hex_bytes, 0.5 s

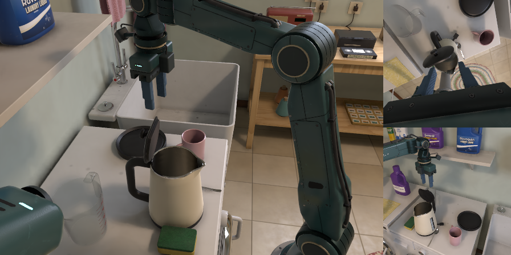R -85 390 625, 0 100 0, 38 0 93, 49. Camera 1604, 0 61 79, 100 1 0

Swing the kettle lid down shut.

99767694A80A81157794A
